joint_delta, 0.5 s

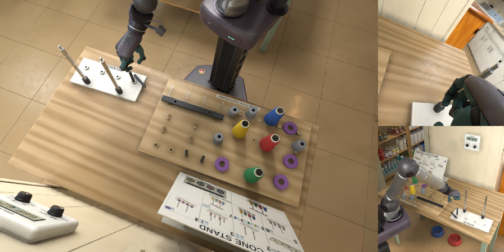R joints 63 31 49 119 -70 6 48, 514 -107 161, 5 8 -100, 100 -8 4, 15, tips 17 26 106, 17 68 107, 6 44 73, -10 40 65, -21 39 59. Torso joints 755. Base. Camera 764 361 871, -27 -20 -94, -65 76 2

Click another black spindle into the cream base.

R669664616471548552342496t501503501i501497501m500500501r500500500l500501500 B500500500
